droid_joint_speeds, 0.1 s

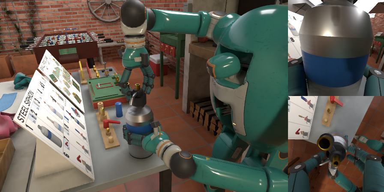R joints 102 34 -68 86 96 -97 -134, 462 -4 240, 0 -1 -100, -88 -47 0, 54, tips 0 -36 145, 12 35 147, -12 35 147. L joints 24 20 -22 93 -75 44 -168, 466 -27 96, 31 -95 0, -95 -31 0, 74, tips 0 46 145, 12 -45 146, -12 -45 146. Torso joints 478. Base. Camera 592 561 501, -23 -87 -43, -96 28 -4

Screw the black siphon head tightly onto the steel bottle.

[-0.03, -0.02, -0.02, 0.00, -0.03, 0.03, 0.00, 0.59, 0.000, -0.023, 0.004, 0.000, 0.019, 0.004, 0.000, 0.019, 0.004, 0.00, 0.00, 0.00, 0.00, 0.00, 0.00, 0.00, 0.54, 0.000, 0.000, 0.000, 0.000, 0.000, 0.000, 0.000, 0.000, 0.000, 0.000, 0.000, 0.000, 0.00]
